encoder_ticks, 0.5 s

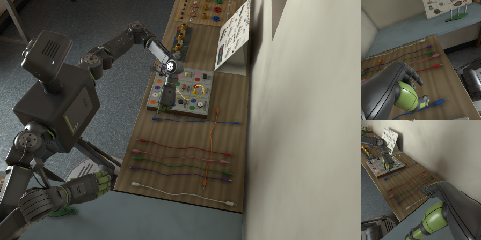R joints 72 74 -25 106 -52 97 -163, 323 -279 378, -31 38 -87, 77 64 1, 96, tips 15 -12 123, 21 106 124, 4 106 125, -13 107 122, -28 104 102. L joints 79 79 -84 112 123 -69 -40, 340 261 120, -30 -10 -95, -33 94 1, 14, tips 15 -26 124, 15 -67 125, 7 -43 74, -10 -40 66, -22 -39 59. Torso joints 396. Base. Camera 713 -546 1247, -18 56 -81, 94 34 2
2870,2891,1764,3253,1455,3155,198,96,15,-12,123,21,106,124,4,106,125,-13,107,122,-28,104,102,2944,2943,1097,3321,3452,1267,1595,14,15,-26,124,15,-67,125,7,-43,74,-10,-40,66,-22,-39,59,396,0,0,2048

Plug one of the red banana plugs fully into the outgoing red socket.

2871,2891,1764,3253,1456,3155,199,96,15,-12,123,21,106,124,4,106,125,-13,107,122,-28,104,102,2896,2722,1012,3211,3526,1275,1631,14,15,-26,124,14,-68,125,6,-43,74,-10,-40,66,-22,-39,59,395,0,0,2048
